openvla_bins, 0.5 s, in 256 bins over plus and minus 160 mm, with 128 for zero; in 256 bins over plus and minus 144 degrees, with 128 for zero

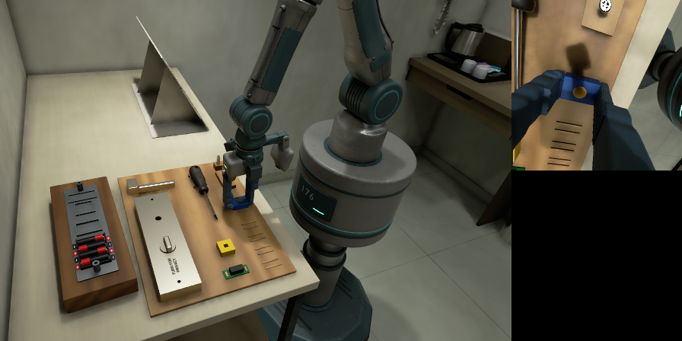R -22 74 962, -5 78 62, 91 -22 35, 42. Base. Camera 658, 11 -80 -59

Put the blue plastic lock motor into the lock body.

116 97 95 128 128 128 92 128 128 128
